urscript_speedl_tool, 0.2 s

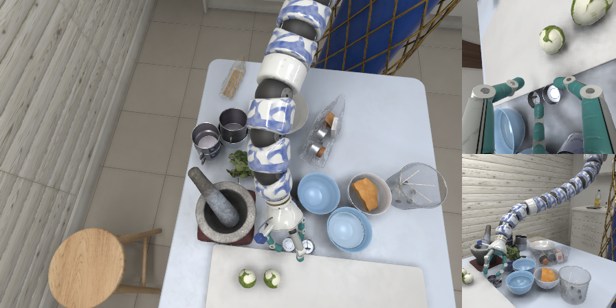R 144 711 7, 30 70 -65, -28 72 64, 56, tips 0 -36 146, 31 18 147, -31 18 147. Camera 761, -2 94 35, 100 2 0

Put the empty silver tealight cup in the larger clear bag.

speedl(in_tool([-0.008, 0.025, 0.031, 0.00, 0.00, 0.00]), a=5)
rq_move(155)
set_thumb([0.000, 0.000, 0.000])
set_index([0.000, 0.000, 0.000])
set_middle([0.000, 0.000, 0.000])
